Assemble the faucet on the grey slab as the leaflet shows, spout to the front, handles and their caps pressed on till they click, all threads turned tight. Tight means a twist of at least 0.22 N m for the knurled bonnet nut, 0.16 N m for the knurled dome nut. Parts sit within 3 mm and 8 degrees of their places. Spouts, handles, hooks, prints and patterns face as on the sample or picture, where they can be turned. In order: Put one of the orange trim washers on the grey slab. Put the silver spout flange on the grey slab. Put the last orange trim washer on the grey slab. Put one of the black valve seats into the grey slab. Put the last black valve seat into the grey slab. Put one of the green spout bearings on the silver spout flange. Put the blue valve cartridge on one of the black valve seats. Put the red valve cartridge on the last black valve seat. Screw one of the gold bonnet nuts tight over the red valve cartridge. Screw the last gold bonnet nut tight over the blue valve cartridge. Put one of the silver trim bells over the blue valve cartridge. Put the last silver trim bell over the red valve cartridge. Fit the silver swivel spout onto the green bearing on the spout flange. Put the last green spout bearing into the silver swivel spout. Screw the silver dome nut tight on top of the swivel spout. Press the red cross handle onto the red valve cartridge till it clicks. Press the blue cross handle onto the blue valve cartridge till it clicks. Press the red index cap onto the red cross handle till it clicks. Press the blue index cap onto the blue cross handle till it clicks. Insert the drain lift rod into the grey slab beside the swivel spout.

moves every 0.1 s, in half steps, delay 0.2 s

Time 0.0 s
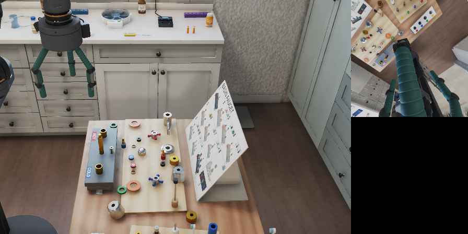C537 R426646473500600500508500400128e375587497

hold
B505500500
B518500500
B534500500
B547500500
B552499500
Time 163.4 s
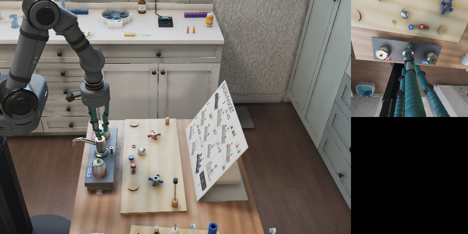C537 R430732534500600500582500442032e401609516

R500510500
R501520502
R500526500
R500524500e512516505
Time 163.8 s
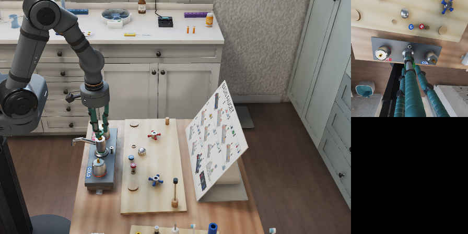C537 R430733534500600500582500442032e402609516

R500522500e509516504
R500518500e509512504
R500512500e505506502
R500504500e502502499
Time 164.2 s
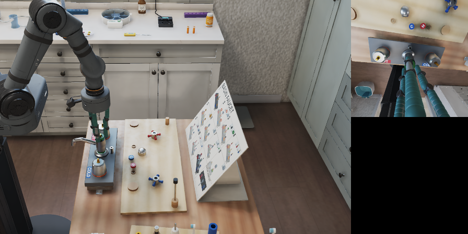C537 R430738534500600500582500442032e405613518

Re500500500
hold
R500500500500500500510
hold
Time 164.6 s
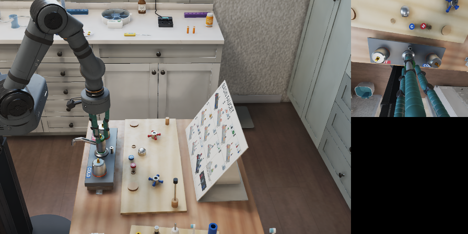C537 R430739534500600501582500442032e406613518

hold
hold
hold
hold
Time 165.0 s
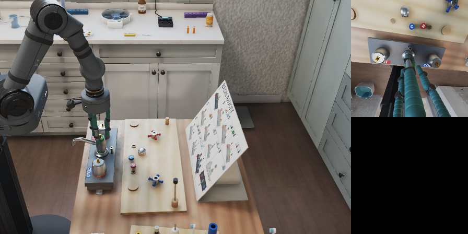C537 R430739534500600501582500442042e406613518

R503476501
R505452502500498500506
R519446505500490500500
R537456509498476501500
R567480518498454501500
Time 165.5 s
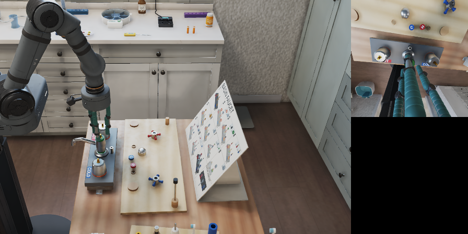C537 R430734534500600501582500443042e402611516

R590506526500434500500
R603522530500426500500
R606526530499424498500
R600534527499422498500
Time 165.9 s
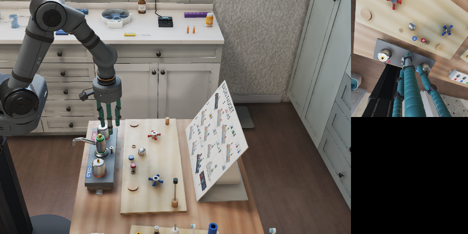C537 R443729537500600501596501471048e408612518

R587546525501426497500
R565568519501452497500
R543588511500478496500e553568521
R519592505
